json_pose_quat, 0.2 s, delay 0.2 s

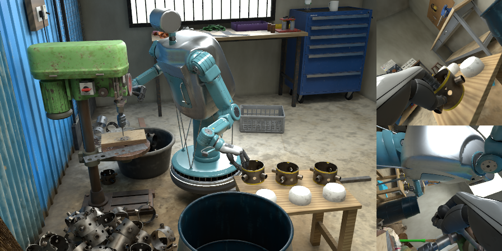R 310 -253 209, 47 72 -51, -29 67 68, 0, tips 15 44 123, 21 48 125, 5 44 122. L 192 582 78, -27 35 -90, 56 -70 -44, 0, tips 15 -38 124, 22 -50 125, 5 -54 125. Base. Camera 1139 1700 897, -47 -79 -38, -85 52 -4
{"right": {"position": [0.310, -0.253, 0.209], "rotation": [0.287, -0.034, 0.867, 0.405], "gripper": 0.000, "thumb": [0.015, 0.044, 0.123], "index": [0.021, 0.048, 0.125], "middle": [0.005, 0.044, 0.122]}, "left": {"position": [0.192, 0.582, 0.078], "rotation": [0.216, -0.918, -0.323, 0.072], "gripper": 0.000, "thumb": [0.015, -0.038, 0.124], "index": [0.022, -0.050, 0.125], "middle": [0.005, -0.054, 0.125]}, "base": [0.000, 0.000, 0.000]}

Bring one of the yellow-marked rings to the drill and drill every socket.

{"right": {"position": [0.310, -0.257, 0.209], "rotation": [0.287, -0.036, 0.866, 0.407], "thumb": [0.028, 0.075, 0.105], "index": [0.017, 0.015, 0.104], "middle": [0.005, 0.036, 0.117]}, "left": {"position": [0.191, 0.582, 0.080], "rotation": [0.220, -0.917, -0.323, 0.073], "thumb": [0.018, -0.058, 0.116], "index": [0.020, -0.039, 0.120], "middle": [0.004, -0.049, 0.122]}}
